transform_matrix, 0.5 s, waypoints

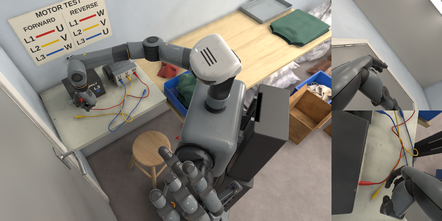R 658 -36 83, 55 35 -75, -73 -22 -64, 8, tips 17 29 108, 25 64 109, 6 44 75, -13 40 66. L 92 334 682, 72 -38 58, 36 -52 -78, 96, tips 17 13 122, 29 -106 123, 6 -107 125, -18 -107 121. Base. Camera 61 448 986, 18 -53 -83, -95 -31 -1
right matrix: 0.397 -0.732 0.554 0.658 -0.908 -0.224 0.354 -0.036 -0.135 -0.643 -0.754 0.083; gripper: 0.008; thumb: 0.017 0.029 0.108; index: 0.025 0.064 0.109; middle: 0.006 0.044 0.075; ring: -0.013 0.040 0.066
left matrix: -0.595 0.360 0.719 0.092 -0.769 -0.516 -0.378 0.334 0.235 -0.777 0.584 0.682; gripper: 0.096; thumb: 0.017 0.013 0.122; index: 0.029 -0.106 0.123; middle: 0.006 -0.107 0.125; ring: -0.018 -0.107 0.121
base: 0.000 0.000 0.000

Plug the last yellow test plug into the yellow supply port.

right matrix: 0.417 -0.669 0.616 0.678 -0.907 -0.266 0.326 0.013 -0.054 -0.694 -0.718 0.084; middle: 0.006 0.044 0.074
left matrix: -0.594 0.359 0.720 0.092 -0.770 -0.514 -0.379 0.334 0.234 -0.779 0.582 0.682; index: 0.029 -0.106 0.124
base: 0.000 0.000 -0.001
